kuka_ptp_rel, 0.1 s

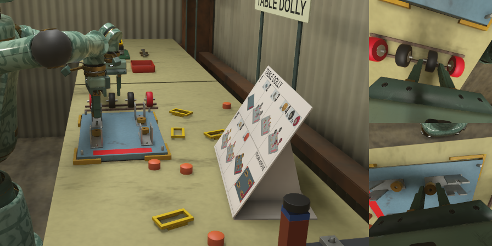R joints 124 45 -105 125 -110 97 -141, 439 -170 67, 0 0 -100, -14 99 0, 28. L joints 93 25 -70 106 133 -136 -142, 495 85 60, 0 0 -100, -100 0 0, 39. Torso joints 189. Base. Camera 458 -1515 495, 18 93 -33, 98 -19 2

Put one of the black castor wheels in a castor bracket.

R: GRIP(0.0)
L: PTP_REL {A1 -0.36, A2 0.04, A3 0.04, A4 0.08, A5 -0.38, A6 0.08, A7 -0.12}
